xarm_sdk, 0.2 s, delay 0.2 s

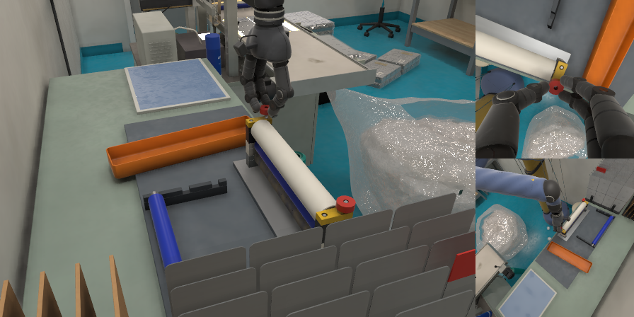R 558 -662 1036, 1 1 -100, 13 -99 -1, 17, tips 0 -21 176, 15 19 178, -15 18 177. Base. Camera 1008 55 1442, -39 -74 -54, -88 47 -2
arm.set_servo_cartesian([557.7, -662.2, 1035.8, -179.7, -0.4, 7.5])
arm.set_gripper_position(94)
arm.move_thumb(0.0, -21.0, 176.3)
arm.move_index(15.2, 18.6, 177.6)
arm.move_middle(-15.2, 18.1, 177.2)
base.move(0.0, 0.0, 0.0)

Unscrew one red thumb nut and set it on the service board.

arm.set_servo_cartesian([552.4, -688.7, 1053.8, -179.5, -0.4, -2.2])
arm.set_gripper_position(12)
arm.move_thumb(0.0, -10.1, 172.5)
arm.move_index(15.2, 11.4, 175.2)
arm.move_middle(-15.2, 11.3, 175.0)
base.move(0.2, 0.0, 0.0)
